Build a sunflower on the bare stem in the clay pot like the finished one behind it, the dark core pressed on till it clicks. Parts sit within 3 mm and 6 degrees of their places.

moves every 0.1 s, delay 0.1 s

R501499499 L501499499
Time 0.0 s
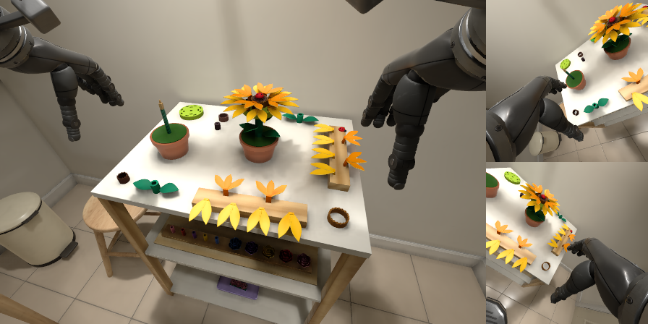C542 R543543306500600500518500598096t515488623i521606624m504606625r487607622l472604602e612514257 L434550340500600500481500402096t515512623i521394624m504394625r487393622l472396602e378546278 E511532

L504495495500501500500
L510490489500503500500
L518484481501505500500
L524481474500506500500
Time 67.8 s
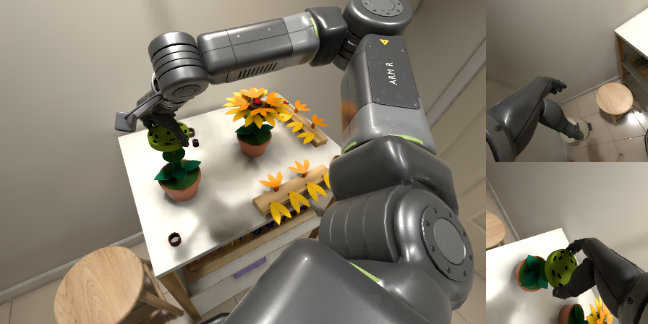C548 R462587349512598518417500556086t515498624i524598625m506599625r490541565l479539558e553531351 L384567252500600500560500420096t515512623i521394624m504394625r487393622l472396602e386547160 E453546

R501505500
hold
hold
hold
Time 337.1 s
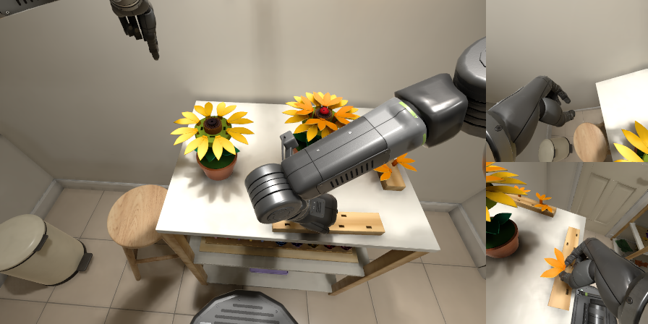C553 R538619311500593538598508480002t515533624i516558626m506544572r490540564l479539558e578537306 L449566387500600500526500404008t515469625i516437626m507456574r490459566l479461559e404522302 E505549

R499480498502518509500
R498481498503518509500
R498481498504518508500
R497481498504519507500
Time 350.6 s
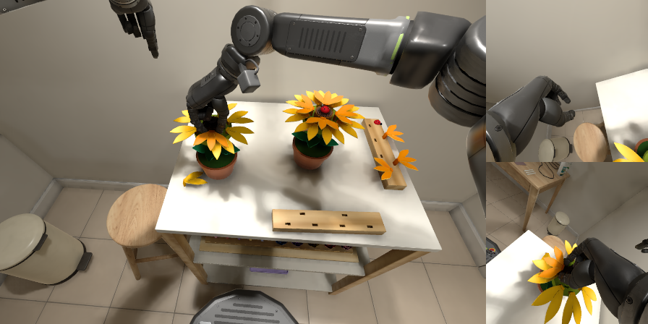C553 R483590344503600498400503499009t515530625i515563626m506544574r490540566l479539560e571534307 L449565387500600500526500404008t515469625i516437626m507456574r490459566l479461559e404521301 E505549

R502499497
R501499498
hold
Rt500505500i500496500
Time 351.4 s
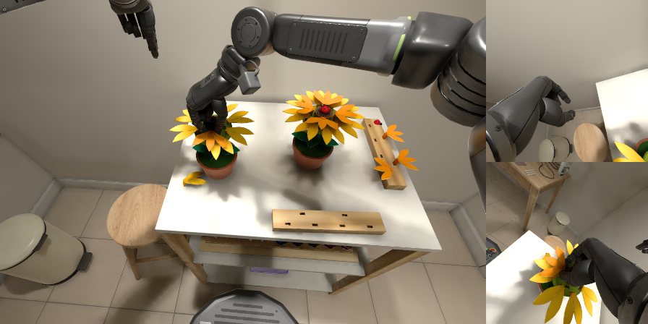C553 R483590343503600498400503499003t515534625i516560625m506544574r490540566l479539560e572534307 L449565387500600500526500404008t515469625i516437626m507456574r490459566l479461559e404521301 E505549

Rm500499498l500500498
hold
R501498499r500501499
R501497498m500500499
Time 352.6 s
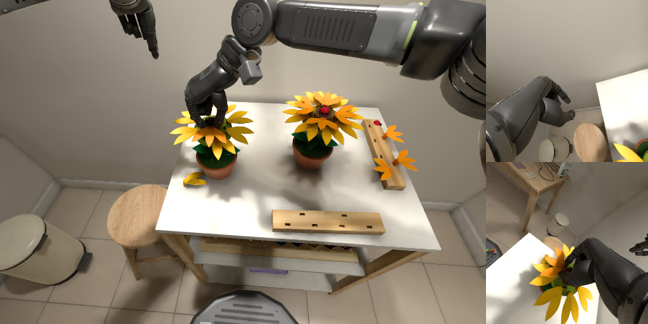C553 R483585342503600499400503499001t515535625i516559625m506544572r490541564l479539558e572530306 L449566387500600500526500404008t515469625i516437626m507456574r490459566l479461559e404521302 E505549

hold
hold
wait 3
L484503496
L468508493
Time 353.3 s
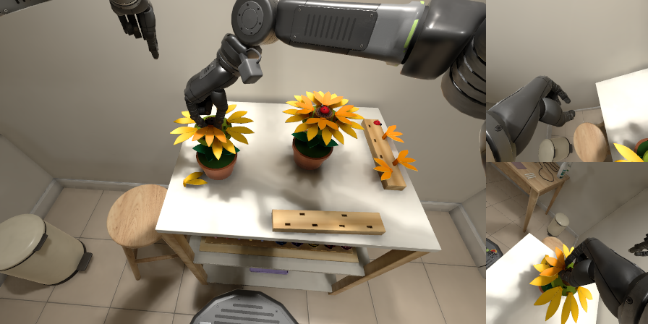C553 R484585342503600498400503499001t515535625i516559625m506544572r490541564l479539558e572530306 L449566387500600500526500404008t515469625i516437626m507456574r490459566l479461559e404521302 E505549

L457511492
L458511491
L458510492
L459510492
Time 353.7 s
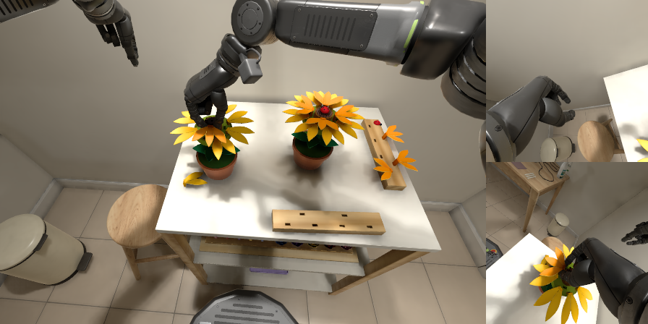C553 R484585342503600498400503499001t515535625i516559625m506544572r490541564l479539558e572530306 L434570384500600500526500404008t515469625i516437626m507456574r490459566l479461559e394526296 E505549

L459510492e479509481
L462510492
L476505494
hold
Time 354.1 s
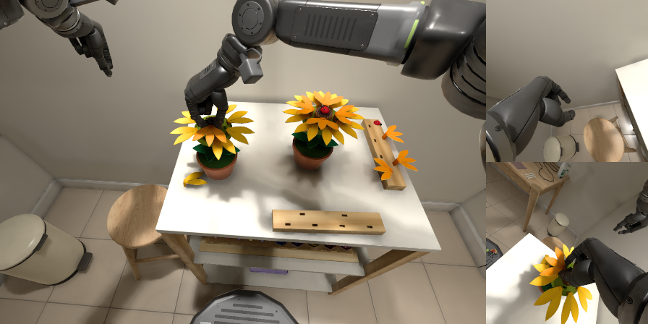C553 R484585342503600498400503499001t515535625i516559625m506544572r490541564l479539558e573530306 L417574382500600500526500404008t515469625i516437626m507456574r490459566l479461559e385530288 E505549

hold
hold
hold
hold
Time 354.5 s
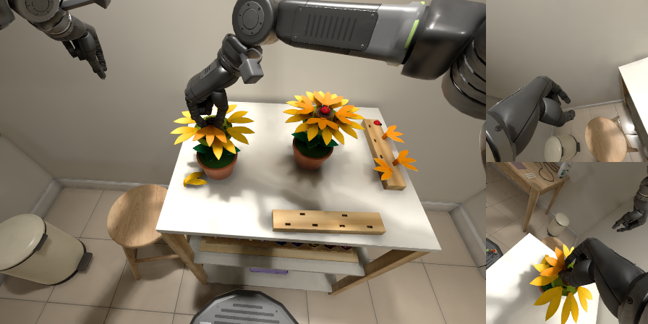C553 R484585342503600498400503499001t515535625i516559625m506544572r490541564l479539558e573530306 L415575381500600500526500404008t515469625i516437626m507456574r490459566l479461559e384531287 E505549

hold
hold
hold
L502498499
hold
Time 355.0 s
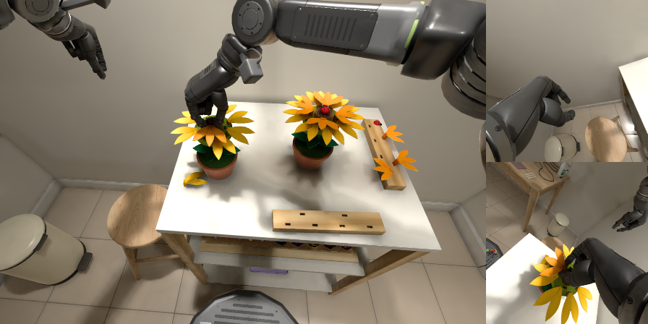C553 R484585342503600498400503499001t515535625i516559625m506544572r490541564l479539558e573530306 L415575381500600500526500404008t515469625i516437626m507456574r490459566l479461559e384531287 E505549

L502498499
hold
hold
hold
L493501486500503500500
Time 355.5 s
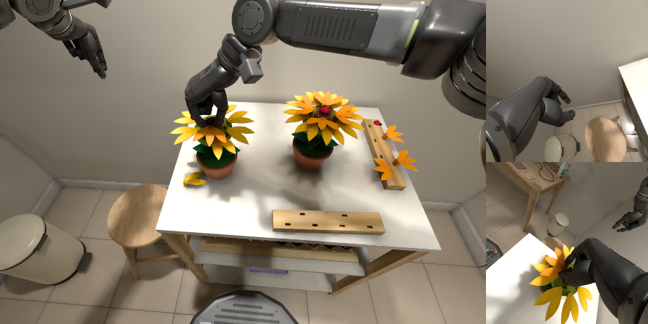C553 R484585342503600498400503499001t515535625i516559625m506544572r490541564l479539558e573530306 L415575381500600500526500404008t515469625i516437626m507456574r490459566l479461559e384531287 E505549

L485505472500505500500
L477512459500508500500
L476518454500509500500
L476524452500510500500
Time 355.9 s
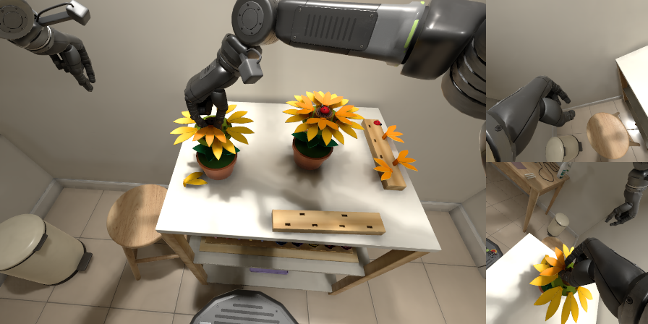C553 R484585342503600498400503499001t515535625i516559625m506544572r490541564l479539558e573530306 L408579370500600500519500402008t515469625i516437626m507456574r490459566l479461559e377535278 E505549

L478527452500510500500
L480530453499510500500
L481532454499510500500
L482535455500511500500
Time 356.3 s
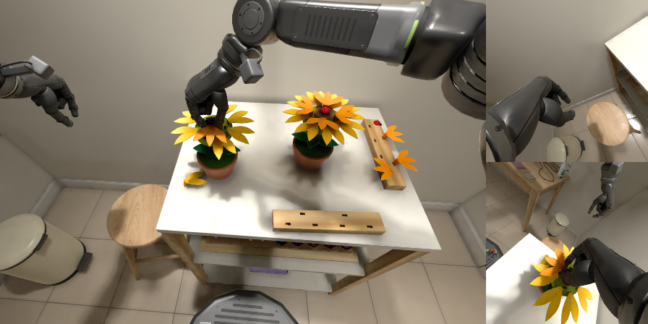C553 R484585342503600498400503499001t515535625i516559625m506544572r490541564l479539558e573530306 L399590351500600500505500400008t515469625i516437626m507456574r490459566l479461559e367546258 E505549

L482536456500510500500e496525449
L483537457500510500500e500525452
L485538458500510499500e503523454
L486540459500510499500e505517455
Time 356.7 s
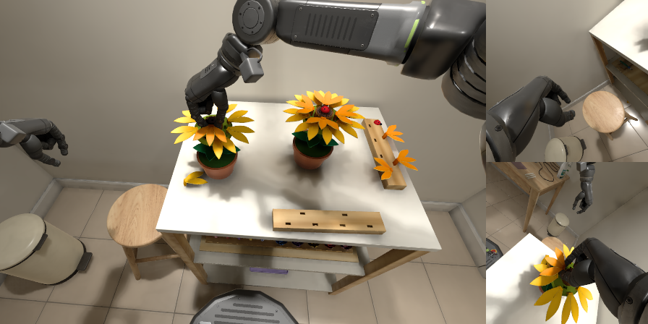C553 R484585342503600498400503499001t515535625i516559625m506544572r490541564l479539558e573530307 L392606334500600501490501401008t515469625i516437626m507456574r490459566l479461559e365556237 E505549

L485542460499510500500e507514459
L486542462499510501500e508511466
L487544464500510500500e509510468
L488547465500510500500e508508475
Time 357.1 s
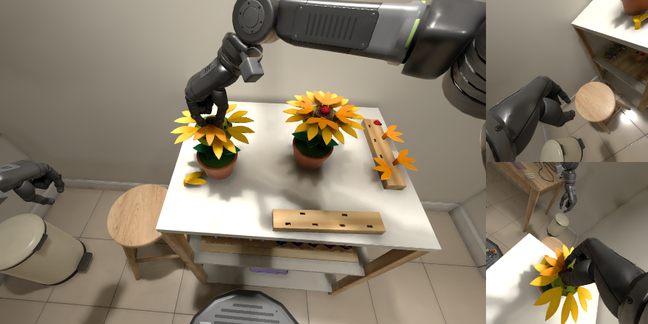C553 R484585343503600499400503499001t515535625i516559625m506544572r490541564l479539558e573530307 L386623318500600500476500403008t515469625i516437626m507456574r490459566l479461559e367562221 E505549

L488547467500510500500e507508482
L490550470500510501500e505508489
L492550475500509500500e505513493
L495547481500506500500
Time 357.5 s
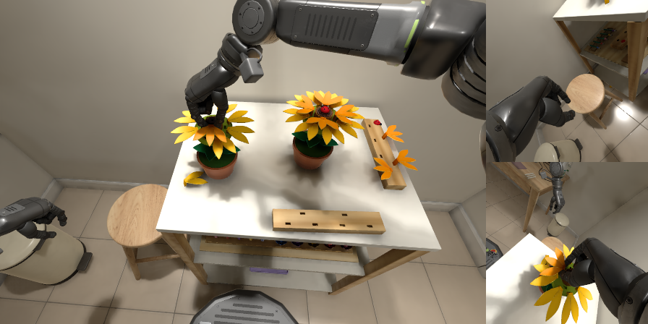C553 R484585343503600499400503499001t515535625i516559625m506544572r490541564l479539558e573530307 L381643305500600500463500407008t515469625i516437626m507456574r490459566l479461559e370565212 E505549

L497540488
L499523495500501501500
L500508499
hold
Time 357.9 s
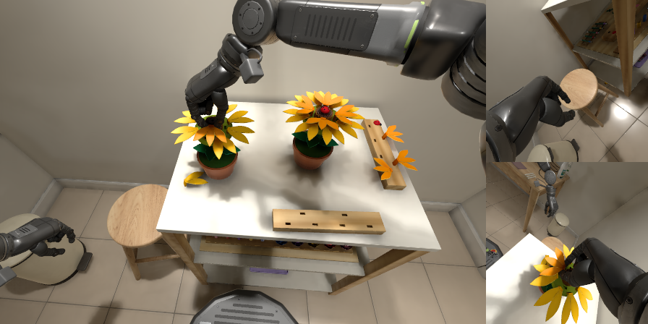C553 R484585343503600499400503499001t515535625i516559625m506544572r490541564l479539558e573530307 L379657301500600500460500409008t515469625i516437626m507456574r490459566l479461559e371571213 E505549

hold
hold
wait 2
L501499501e497495505
hold
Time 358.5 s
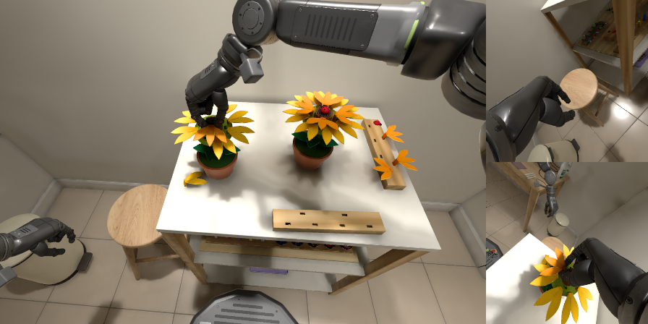C553 R484585343503600498400503499001t515535625i516559625m506544572r490541564l479539558e573530307 L379657301500600500460500409008t515469625i516437626m507456574r490459566l479461559e371571213 E505549

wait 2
L501498500
hold
R502494500500502500500 L502490504500499500500t500504500i499496500
R504485499499505500500 L504475510499495499500
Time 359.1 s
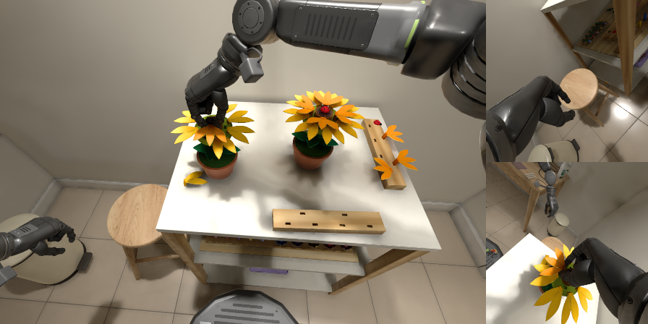C553 R484585343503600499400503499001t515535625i516559625m506544572r490541564l479539558e573530307 L379657301500600500460500409008t515469625i516437626m507456574r490459566l479461559e370569214 E505549

R513474497498509500500 L507462516499492498500
R525466494496512500500 L509457519499491498500
R538463492496515500500e533473481 L511456522499491498500e497491504
R547467491496517500500e539474476 L512457523499491498500e498496506
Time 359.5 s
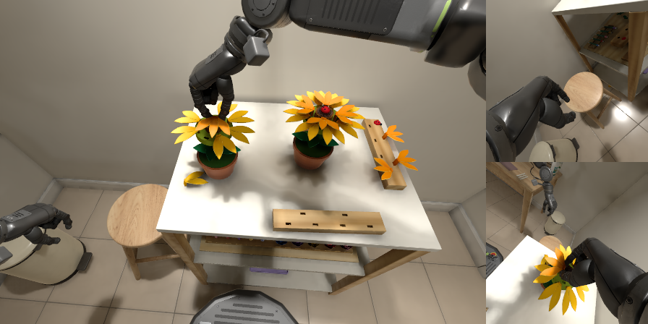C553 R489576341503600495401504510001t515535625i516559625m506544572r490541564l479539558e578524304 L382645307502600499468500405013t514473625i515434626m507456574r490459566l479461559e369562215 E505549

R553473492495517500500e543480473 L513459524500490497500
R556479493495517501500e542488473 L515461524500490497500
R557483496495517501500e542493471 L517461526500491498500
R558488498495517501500e540497470 L518463526499491498500
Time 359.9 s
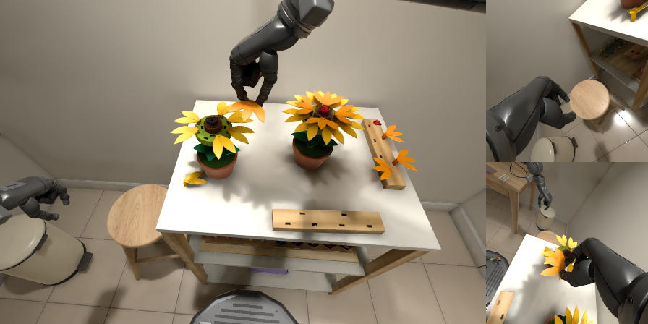C553 R509564338501599489406504533001t515535625i516559625m506544572r490541564l479539558e596516293 L386628317506600499481500402013t514473625i515434626m507456574r490459566l479461559e367561219 E505549

R560491500495517501500e538501470 L521464527499490498500
R560496502495516501500e535505470 L523467527499490497500
R560499503496516501500e532508471 L527469526500491497500
R560502505496517502500e530512472 L530471526500491498500
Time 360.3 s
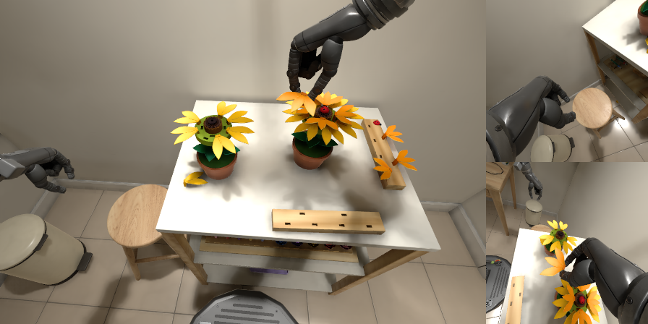C553 R532561337495598483416505554001t515535625i516559625m506544572r490541564l479539558e611517280 L394614327509600499494499400013t514473625i515434626m507456574r490459566l479461559e365558229 E505549

R560505506496517502500e527513473 L534475525500490498500
R560509508496517502500e523514476 L538480523500490497500
R559512510497517502500e520513477 L542487519501490497500
R557515511497517503500 L545494515501491498500
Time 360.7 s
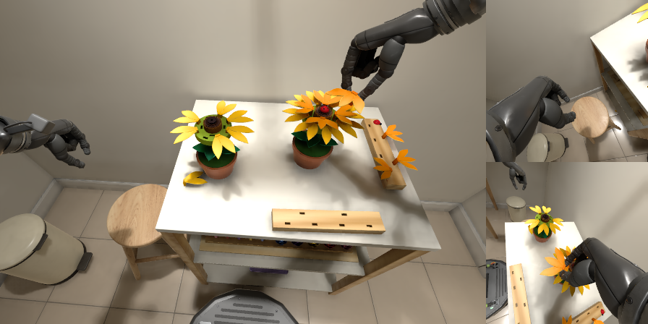C553 R556563339487597479431506572001t515535625i516559625m506544572r490541564l479539558e623522269 L407604337513599500508499400013t514473625i515434626m507456574r490459566l479461559e364553244 E505549

R556520512497517503500 L546502510500491498500
R554524512497517503500 L546509505500490497500
R552528513497517503500e510515488 L545515501501490497500
R548532514497517503500e507513492 L544520497501490497500
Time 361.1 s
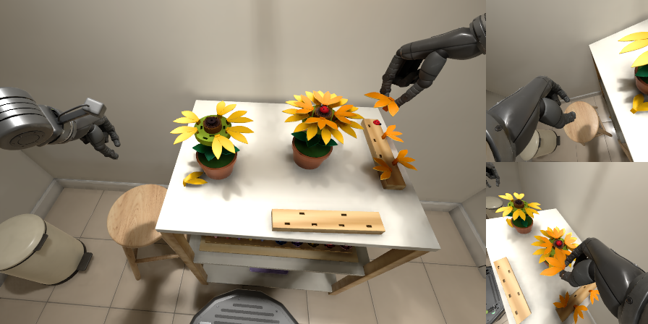C553 R578571344478595479450507586001t515535625i516559625m506544572r490541564l479539558e629529262 L425604342515599503520499402013t514473625i515434626m507456574r490459566l479461559e367547261 E505549

R543535515498517504500e505513496 L541523494501490498500
R540540514498517504500 L538526492500491498500
R535544514499517504500 L534526492500492498500
R529548513499517503500 L530524492501494498500e521506534
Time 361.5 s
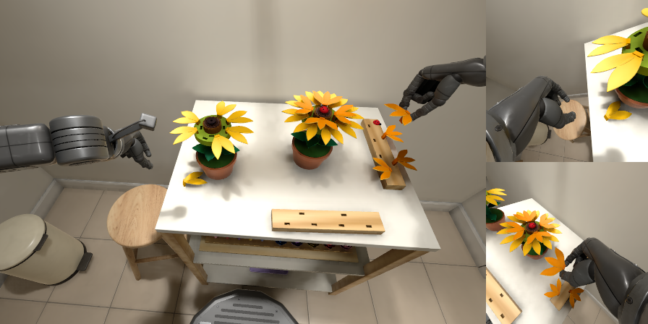C553 R596585350468593482472509596001t515535625i516559625m506544572r490541564l479539558e631535260 L442614340517598506533500406013t514473625i515434626m507456574r490459566l479461559e374546278 E505549

R522550512499516503500 L524520493501496498500e519507527
R515549510499513503500 L518516494e515506520
R509544508500510502500 L513513495
R504536506501507501500 L510510496
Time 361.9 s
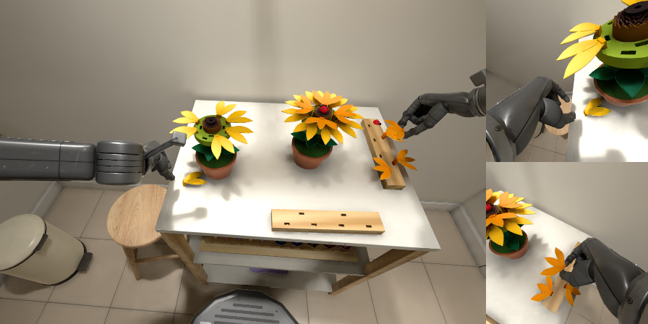C553 R605606356460591488493510599001t515535625i516559625m506544572r490541564l479539558e631542262 L453622338519598508539500408013t514473625i515434626m507456574r490459566l479461559e382548289 E505549

R501528504 L506506497
R499521502500502500500 L502502498
R498516501500502500500
R498513501e498504504
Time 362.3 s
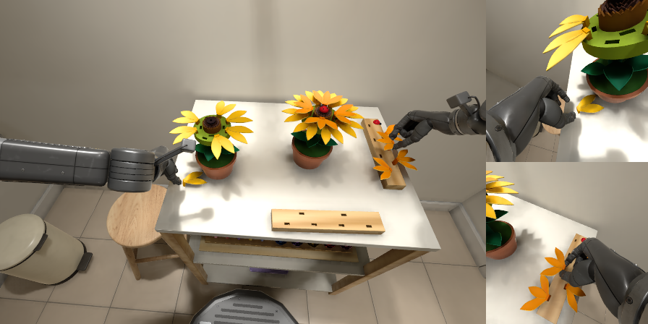C553 R607619358458590491499510600001t515535625i516559625m506544572r490541564l479539558e630548265 L456625337520598508539500408013t514473625i515434626m507456574r490459566l479461559e384550293 E505549

R499510500e498502504
R499504500
hold
hold
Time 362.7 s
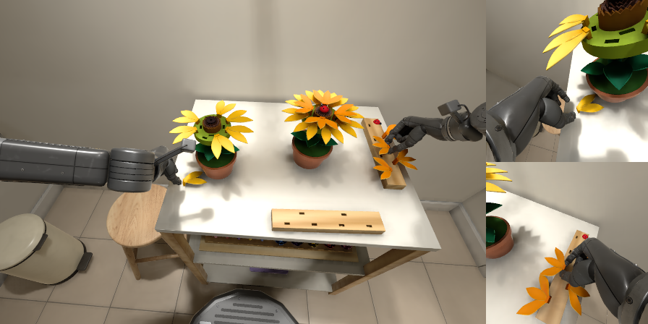C553 R606623358458590492501510600001t515535625i516559625m506544572r490541564l479539558e630549266 L456625336520598508539499408013t514473625i515434626m507456574r490459566l479461559e384550292 E505549

hold
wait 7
R499498500 L498500499
hold
R498498499
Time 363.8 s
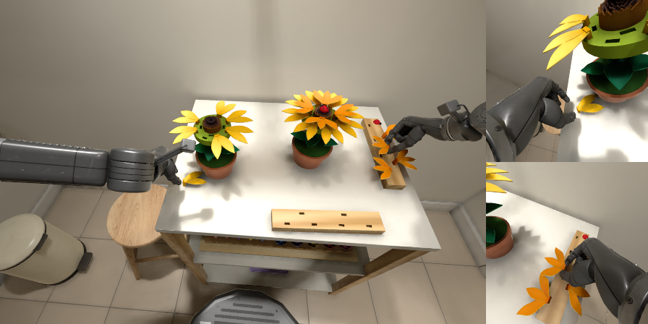C553 R606623358458590492501510600001t515535625i516559625m506544572r490541564l479539558e629549266 L456625337520598508539499408013t514473625i515434626m507456574r490459566l479461559e384550292 E505549

L499499499500499500500
hold
hold
R500502499500501502500
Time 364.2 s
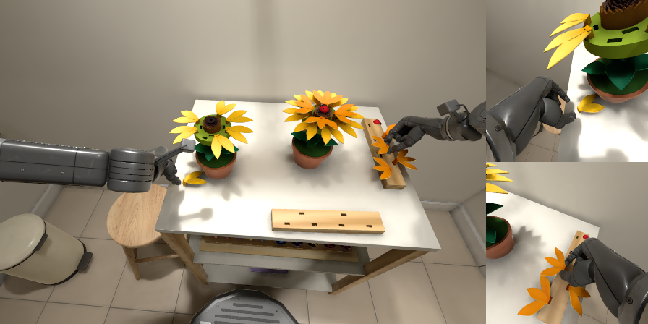C553 R606623358458590492500510600001t515535625i516559625m506544572r490541564l479539558e630548266 L456625337519598508540499408013t514473625i515434626m507456574r490459566l479461559e384550292 E505549

R500504498500501504500
R499504498500501503500
R499503498
R499502499
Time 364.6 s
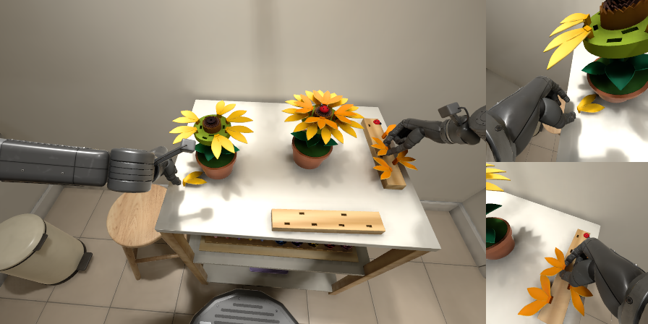C553 R606624358454589492501510600001t515535625i516559625m506544572r490541564l479539558e630550266 L456625336519598508540499408013t514473625i515434626m507456574r490459566l479461559e384550292 E505549

R499502499
R499502499
R499503499
R500504499
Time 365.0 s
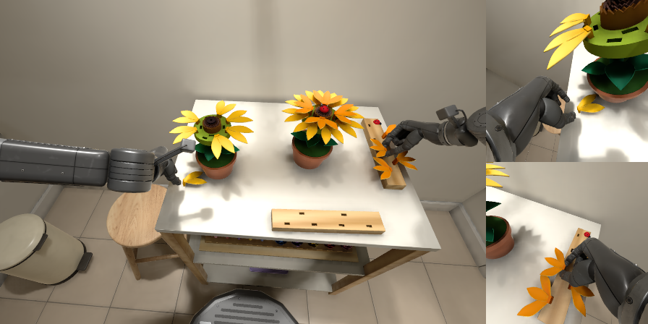C553 R606626358454589492501510600001t515535625i516559625m506544572r490541564l479539558e630551266 L456625337519598508540499408013t514473625i515434626m507456574r490459566l479461559e384550292 E505549

R500503500t501502500
Rt500501500i500499500
R499500499t500499500i500501500
Rt500498500i500502500
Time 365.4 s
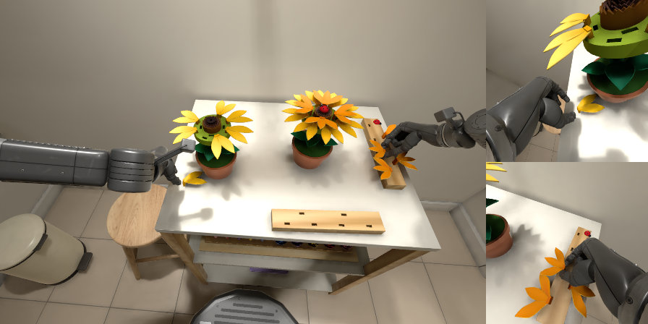C553 R606627358454589492501510600001t515535625i516559626m506544572r490541564l479539558e629552266 L456625336519598508540499408013t514473625i515434626m507456574r490459566l479461559e384550292 E505549

Rt500498500i500502500
hold
Rt500498500m500500501r500500501l500500501
Rt500499500m500500502
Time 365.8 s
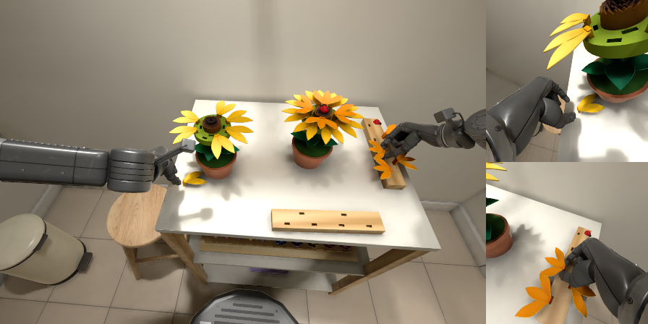C553 R606628358454589492501510600004t515533625i516561626m506544572r490541564l479539558e629552266 L456625337519598508540499408013t514473625i515434626m507456574r490459566l479461559e384550292 E505549

Rr500500502l500500501
Rl500500501
Rm500500501
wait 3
Rt500496500i499504500
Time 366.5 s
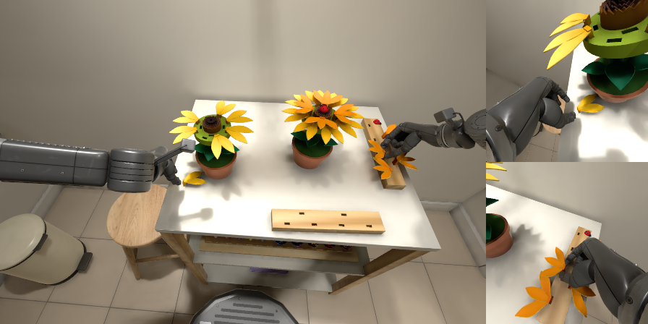C553 R606628358454589492501510600005t515532625i516561626m507543574r490541566l478539559e629552266 L456625337519598508540499408013t514473625i515434626m507456574r490459566l479461559e384550292 E505549

hold
R500498499
Ri500501500
hold
hold
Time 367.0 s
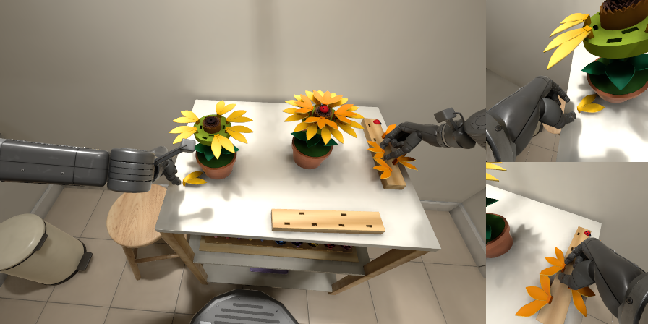C553 R606627358454589492501510600011t515528625i515565626m507544574r490541566l478539559e629552266 L456625337519598508540499408013t514473625i515434626m507456574r490459566l479461559e384550292 E505549

R500498499t501499500i500501500
R500497499
R501494499t500498500i500503500
R500491499
R500490499501501498500t500497500i500503500
R498491499502501495500
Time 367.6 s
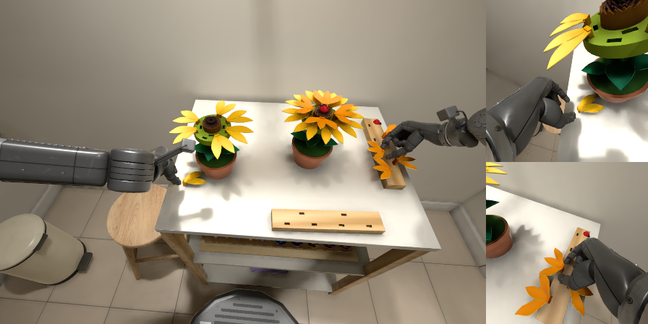C553 R606626358454589492502510600014t515527625i515567626m507544574r490541566l478539559e630551266 L456625336519598508540499408013t514473625i515434626m507456574r490459566l479461559e384550292 E505549

R496492499504502492500
R495492499504502492500
R496492499504503492500
R496492499504503491500
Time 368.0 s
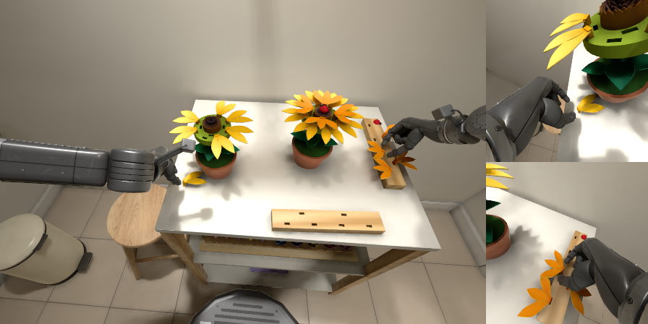C553 R606623358462593497505505600017t515524625i515569626m507544574r490541566l478539559e630547264 L456625337519598508540499408013t514473625i515434626m507456574r490459566l479461559e384550292 E505549

R496493499504502493500
Re500495498
hold
hold
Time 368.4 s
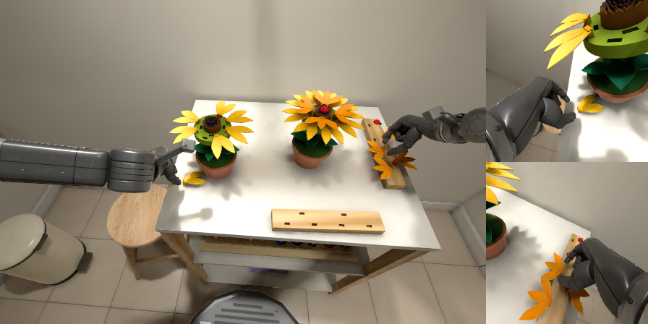C553 R605621358471596502508500600017t515524625i515569626m507544574r490541566l478539559e631542263 L456626337519598508540499408013t514473625i515434626m507456574r490459566l479461559e385550292 E505549

hold
hold
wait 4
L505502500
L510506501501500501500
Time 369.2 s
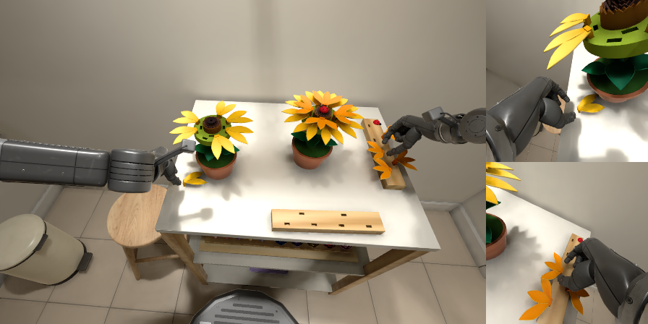C553 R605621358471596502508500600017t515524625i515569626m507544574r490541566l478539559e630542263 L456626337519598508540499408013t514473625i515434626m507456574r490459566l479461559e384550293 E505549

L509512501
L504515500
L499513500
L499508499
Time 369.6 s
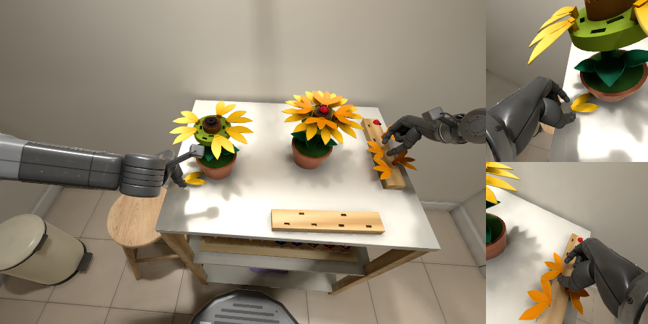C553 R605622358471596502508500600017t515524625i515569626m507544574r490541566l478539559e630542263 L459630337518598508540500408013t514473625i515434626m507456574r490459566l479461559e388553296 E505549

hold
hold
hold
Lt501492500i501506500
L499500499
